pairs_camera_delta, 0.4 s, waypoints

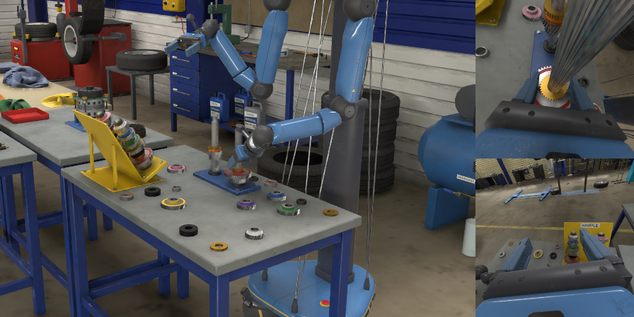R -232 -416 2409, -54 52 -66, -82 -18 54, 94. L 1 20 2353, -39 44 81, 86 -15 49, 59. Base. Camera 815, 1 -95 -30

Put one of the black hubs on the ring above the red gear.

R: position x=+0 y=+0 z=+0 | L: position x=+0 y=+0 z=+0 rotation rx=+0.0 ry=+0.0 rz=-0.1 grip=+5 | base forward=+0 left=+0 turn_left=+0.0
